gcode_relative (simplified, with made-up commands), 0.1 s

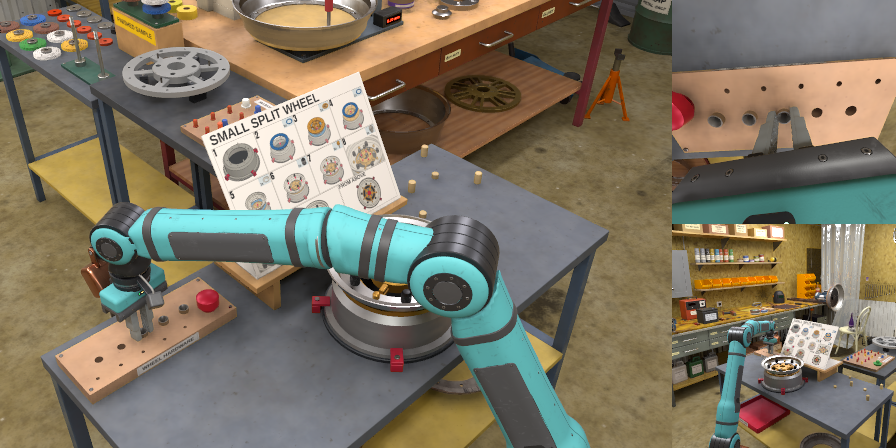R 630 593 13, 0 0 -100, -44 90 0, 18. Base. Camera -378 736 986, 70 -38 -60, -46 -89 2

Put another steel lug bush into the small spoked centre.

G91 G1 X0.0 Y0.2 Z4.6 A0.0 B0.0 C0.0 S11.8
